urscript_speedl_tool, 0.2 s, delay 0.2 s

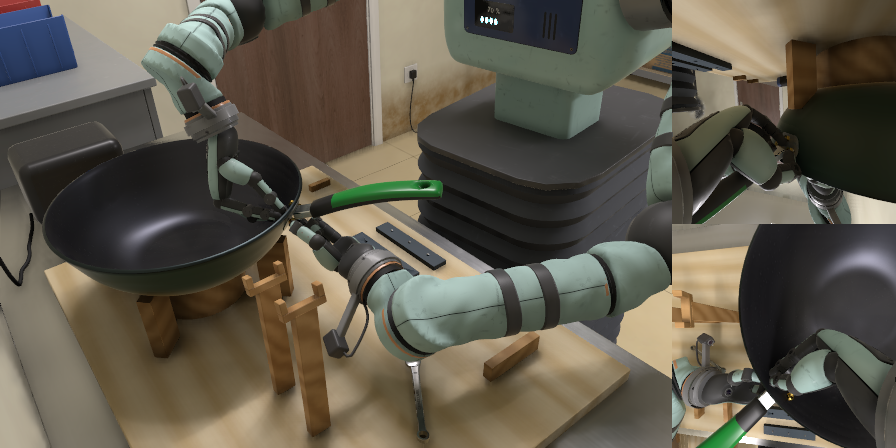R -99 380 602, 83 46 -31, -51 86 -8, 0, tips 12 34 104, 18 41 105, 3 40 105. L -81 391 600, -77 -54 35, -7 -47 -88, 2, tips 15 -28 90, 15 -50 91, 6 -36 63. Base. Camera 1397, -4 56 83, 100 7 0

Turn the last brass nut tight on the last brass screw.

speedl(in_tool([0.000, 0.000, 0.000, 0.00, 0.00, 0.00]), a=5) # right
rq_move(254) # right
set_thumb([0.000, 0.000, 0.000]) # right
set_index([0.000, 0.000, 0.000]) # right
set_middle([0.000, 0.000, 0.000]) # right
speedl(in_tool([0.004, -0.001, -0.001, 0.00, 0.00, 0.00]), a=5) # left
rq_move(251) # left
set_thumb([0.000, 0.000, 0.000]) # left
set_index([-0.001, 0.012, 0.000]) # left
set_middle([0.000, 0.000, 0.000]) # left
set_base([0.000, 0.000, 0.00])
